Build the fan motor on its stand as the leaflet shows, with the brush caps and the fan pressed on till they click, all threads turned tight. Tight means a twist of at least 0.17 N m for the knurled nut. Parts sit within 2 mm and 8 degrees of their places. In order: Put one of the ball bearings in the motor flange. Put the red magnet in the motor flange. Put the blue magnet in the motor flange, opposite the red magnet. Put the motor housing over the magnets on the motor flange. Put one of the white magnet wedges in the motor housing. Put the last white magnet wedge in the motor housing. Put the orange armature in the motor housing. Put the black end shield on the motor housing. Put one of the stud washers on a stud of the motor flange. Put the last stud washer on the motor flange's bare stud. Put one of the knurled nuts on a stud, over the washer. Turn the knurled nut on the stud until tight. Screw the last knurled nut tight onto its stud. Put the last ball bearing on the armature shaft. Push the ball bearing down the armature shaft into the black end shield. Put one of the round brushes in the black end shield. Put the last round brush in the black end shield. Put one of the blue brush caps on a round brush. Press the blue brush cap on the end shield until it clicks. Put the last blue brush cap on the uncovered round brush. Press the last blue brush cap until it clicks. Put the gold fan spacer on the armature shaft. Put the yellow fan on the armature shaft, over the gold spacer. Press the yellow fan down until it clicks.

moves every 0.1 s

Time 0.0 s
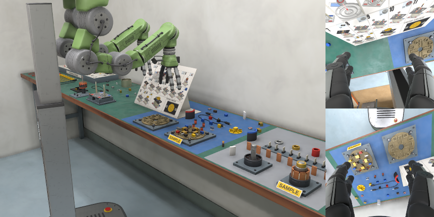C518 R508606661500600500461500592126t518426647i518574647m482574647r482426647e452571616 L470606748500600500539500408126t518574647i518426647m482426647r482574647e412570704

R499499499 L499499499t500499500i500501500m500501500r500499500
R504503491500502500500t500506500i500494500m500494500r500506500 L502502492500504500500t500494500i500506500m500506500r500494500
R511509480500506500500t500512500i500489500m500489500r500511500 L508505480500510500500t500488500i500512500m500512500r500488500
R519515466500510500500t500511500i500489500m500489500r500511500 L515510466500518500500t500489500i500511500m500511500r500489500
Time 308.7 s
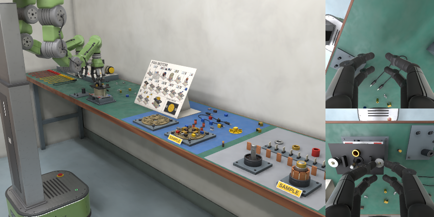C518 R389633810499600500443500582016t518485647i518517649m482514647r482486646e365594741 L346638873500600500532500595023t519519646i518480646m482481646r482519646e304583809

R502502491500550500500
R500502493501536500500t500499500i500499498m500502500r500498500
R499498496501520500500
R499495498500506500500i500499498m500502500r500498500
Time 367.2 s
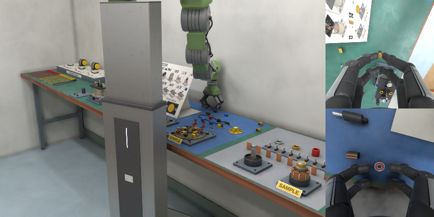C518 R571665745500600500419500559032t519476630i518524631m482524630r482476630e550590672 L436622773500600500435500424004t519511646i518491646m482495645r482506645e448580700

hold
R500500499
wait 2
Rt500501500i500499500m500499500r500501500
Rt500507500i500493500m500494500r500506500
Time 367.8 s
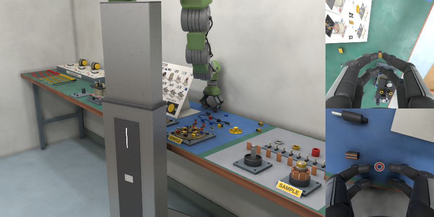C518 R571665745500600500419500559031t519476630i518524631m482524630r482476630e550590672 L436622773500600500435500424004t519511646i518491646m482495645r482506645e448580700

Rt500512500i500488500m500488500r500512500
Rt500501499i500497498m500498499r500502499
Rt500501499i500496498m500496498r500504498
Ri500497497
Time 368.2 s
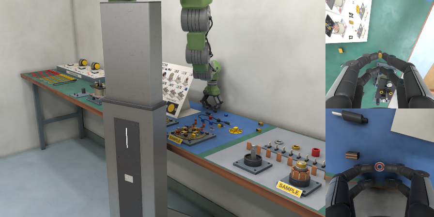C518 R571665745500600500419500559018t519483630i518516629m482517629r482483629e550590672 L436622773500600500435500424004t519511646i518491646m482495645r482506645e448580700

Rt500503499i500496499m500497499r500503499
R500500499m500497499r500503499
Rt500503499i500496499
R500501498m500498500r500502500
R500502498m500498500r500502500
hold
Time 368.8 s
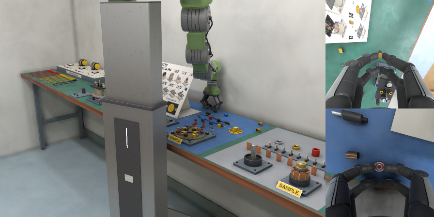C518 R571665745500600500419500559016t519484629i518516629m482512628r482488628e550590672 L436622773500600500435500424004t519511646i518491646m482495645r482506645e448580700

R500501498
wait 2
R500500499t500502500i500497499
Rt500501500i500499500
R500501498t500499500i500501500m500501500r500499500
Rt500498500i500502500m500502500r500498500
Rt500497500i500503500m500503500r500497500
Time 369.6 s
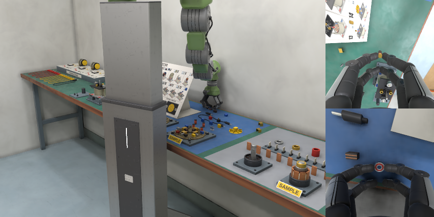C518 R571666745500600500419500559019t519482630i518517629m482513628r482487628e550590672 L436622773500600500435500424004t519511646i518491646m482495645r482506645e448580700

Rt500497500i500503500m500503500r500497500
Rt500496500i500505500m500507501r500493501
Ri500504501m500507502r500493502
Rt500498501m500506502r500494502
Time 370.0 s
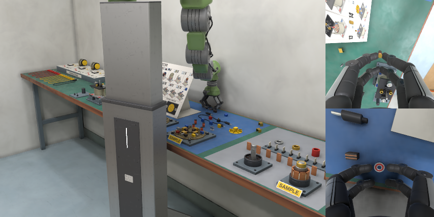C518 R571666745500600500419500559027t519478630i518522630m482520630r482480630e550590672 L436622773500600500435500424004t519511646i518491646m482495645r482506645e448580700

hold
hold
hold
Rm500501500r500499500
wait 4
R501501499
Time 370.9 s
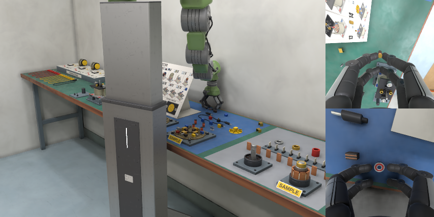C518 R571666745500600500419500559028t519478631i518522630m482522630r482478630e550590672 L436622773500600500435500424004t519511646i518491646m482495645r482506645e448580700

R501502499
R501503499
R500503499
hold
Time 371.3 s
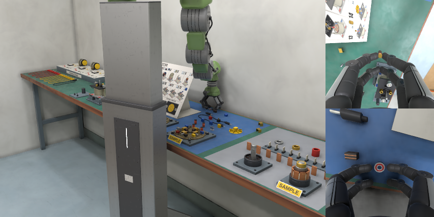C518 R571666745500600500419500559028t519478630i518522630m482522630r482478630e550590672 L436622773500600500435500424004t519511646i518491646m482495645r482506645e448580700

Ri500501501m500500501r500500501
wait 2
Rt500504501i500497501m500497501r500503501
Rt500509501i500491501m500491501r500509501
Rt500501500i500499500m500498500r500502500
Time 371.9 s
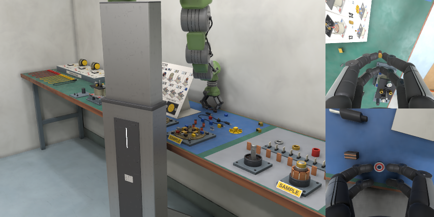C518 R571666745500600500419500559021t519482631i518519630m482519631r482481631e550590672 L436622773500600500435500424004t519511646i518491646m482495645r482506645e448580700

R500503498t500502499i500496498m500495498r500505498
Ri500496498 Lt500486494i500519491m500517491
Rt500502499
Rt500502500i500496499m500497499r500503499
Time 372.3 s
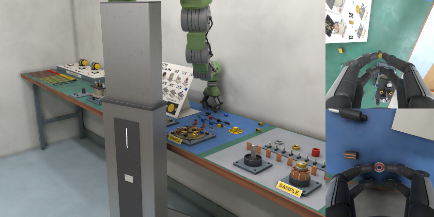C518 R571666746500600500419500559018t519483629i518517629m482515629r482485629e550589672 L436622773500600500435500424004t519510646i518490646m482496645r482506645e448580700

Rt500503500i500496499
hold
R500501498
R500499498
R499496498t500503500i500495499m500499500r500501500
R499493498
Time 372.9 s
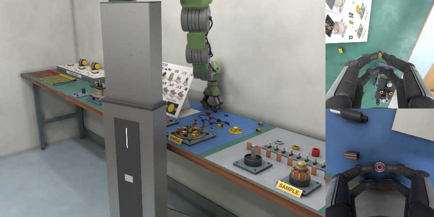C518 R571666745500600500419500559018t519484630i518517630m482513628r482487628e550590672 L436622773500600500435500424004t519510646i518490646m482496645r482506645e448580700

R500490499
R500489498t500504498i500494498m500498500r500502500
R500491499
R500494499
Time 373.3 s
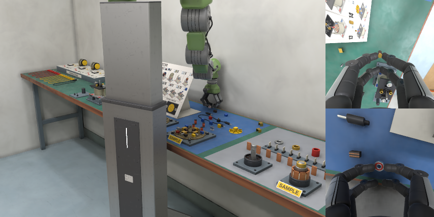C518 R571662745500600500419500559016t519484631i518516630m482511628r482488628e550590671 L436622773500600500435500424004t519510646i518490646m482496645r482506645e448580700

R501498499
hold
hold
R500490499500501500500
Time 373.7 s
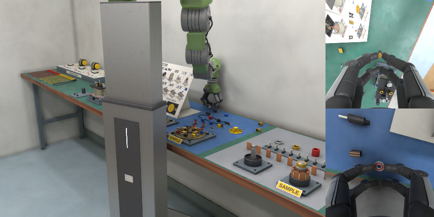C518 R571662745500600500419500559016t519484631i518516630m482510628r482489628e550589671 L436622773500600500435500424004t519510646i518490646m482496645r482506645e448580700

R501480496500503500500
R504475486501504500500
R508477473500505500500
R510482463500507500500
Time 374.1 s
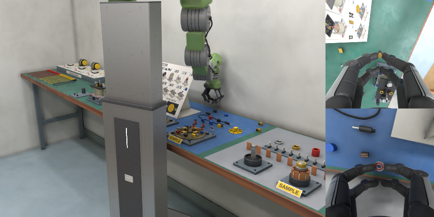C518 R572654742500600501422500562016t519484631i518516630m482510628r482489628e549591666 L436622773500600500435500424004t519510646i518490646m482496645r482506645e448580700

R512487457500508500500
R512492454499507500500
R511494454499507500500
R511495453499507501500
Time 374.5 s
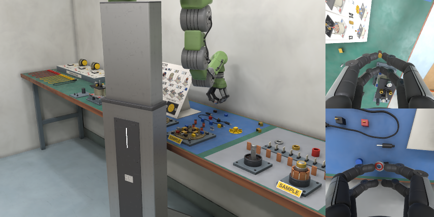C518 R578649722500600501429499571016t519484631i518516630m482510628r482489628e548595651 L436622773500600500435500424004t519510646i518490646m482496645r482506645e448580700

R510495454499507501500
R509496460499505500500
R507498469499504500500
R504499482
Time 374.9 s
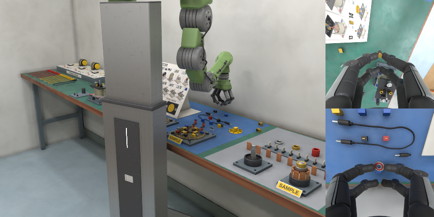C518 R581647708500600501434499576016t519484631i518516630m482510628r482489628e545597639 L436621773500600500435500424004t519510646i518490646m482496645r482506645e448580700

hold
hold
hold
hold
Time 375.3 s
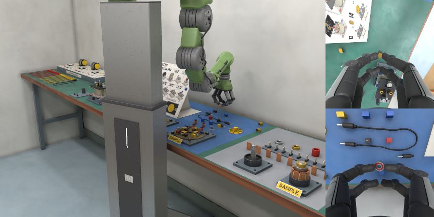C518 R582647705500600500436500577016t519484631i518516630m482510628r482489628e544597638 L436622773500600500435500424004t519510646i518490646m482496645r482506645e448580700

B497503498
B491510494
B484517490
B478524486
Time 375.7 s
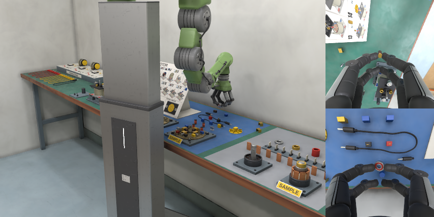C518 R579647702499600500437499577016t519484631i518516630m482510628r482489628e540597636 L435621773500600500434500425004t519510646i518490646m482496645r482506645e445580700

B472531483
B467537479
B463542476
B460546473
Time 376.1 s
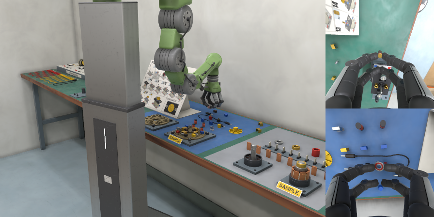C518 R563647693500600500441499581016t519484631i518516630m482510628r482489628e520597630 L422621772500600500430500429004t519510646i518490646m482496645r482506645e429580699

B457550471
B455552470
B453553470
B452554469
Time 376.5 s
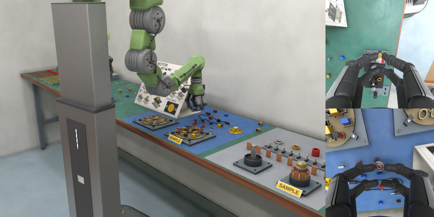C518 R539647683500600500449500586016t519484631i518516630m482510628r482489628e491597623 L406621773500600500424500435004t519510646i518490646m482496645r482506645e406580699

B453554469
B455552470
B457549472
B460545474
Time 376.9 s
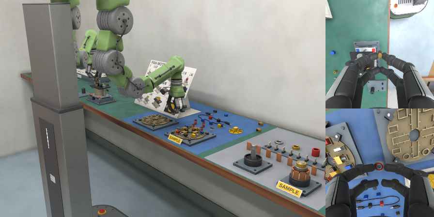C518 R514647673500600500456500590016t519484631i518516630m482510628r482489628e462597618 L389622776500600500418500442004t519510646i518490646m482496645r482506645e384580702

B464541476
B469536479
B474530483
B479523487
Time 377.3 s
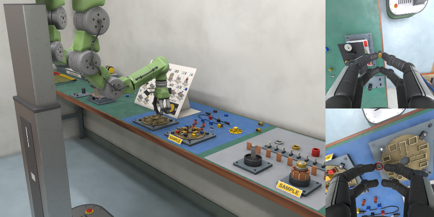C518 R497647669500600500462500592016t519484631i518516630m482510628r482489628e440597617 L379622778500600500415500447004t519510646i518490646m482496645r482506645e368580705

B485516491
B492509494
Rt500505497i500495499 B497504498
B500506500
